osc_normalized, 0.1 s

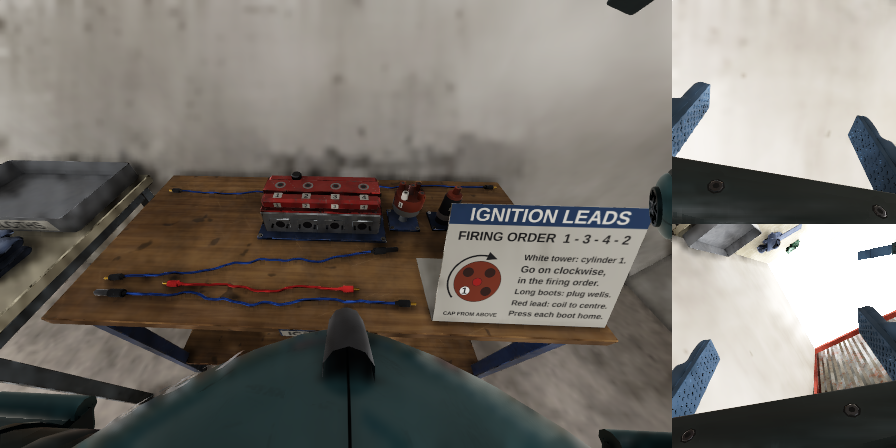R 411 -74 615, 2 96 -28, -95 11 29, 110. L 235 398 593, 90 26 -35, -27 96 2, 110. Base. Head 2 47. Camera 109 3 582, 69 3 -73, 4 -100 0

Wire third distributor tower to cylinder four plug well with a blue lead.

[0.000, 0.000, 0.000, 0.000, 0.000, 0.000, -1.00, 0.088, 0.063, 0.004, -0.064, 0.008, 0.032, -1.00, 0.000, 0.000, 0.000, 0.000, 0.000]
